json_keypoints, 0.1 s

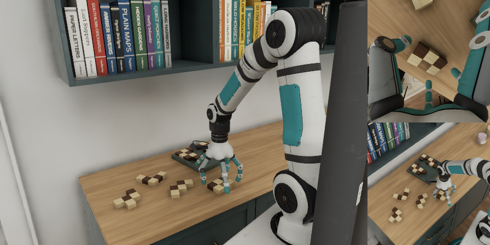R 433 -124 41, 0 0 -100, -32 -95 0, 116, tips 0 -66 147, 112 -36 129, 39 53 146, -39 53 147, -113 -37 129. Base. Camera -170 560 564, 72 -62 -32, -66 -75 -4
{"arm": {"points": [432.6, -123.4, 160.9, 454.6, -59.2, 40.8, 411.3, -188.2, 41.0], "thumb": [0.0, -66.1, 146.7], "index": [112.5, -36.4, 129.2], "middle": [39.0, 53.3, 146.3], "ring": [-38.7, 53.4, 146.5], "little": [-112.6, -36.8, 129.3]}, "base": [0.0, 0.0, 0.000]}

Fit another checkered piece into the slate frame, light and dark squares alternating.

{"arm": {"points": [432.7, -123.8, 158.6, 454.4, -60.4, 38.5, 411.6, -187.8, 38.7], "thumb": [0.0, -63.7, 146.7], "index": [112.6, -36.3, 129.1], "middle": [37.6, 51.9, 146.2], "ring": [-37.8, 52.1, 146.5], "little": [-112.6, -36.9, 129.5]}, "base": [0.1, 0.0, 0.000]}
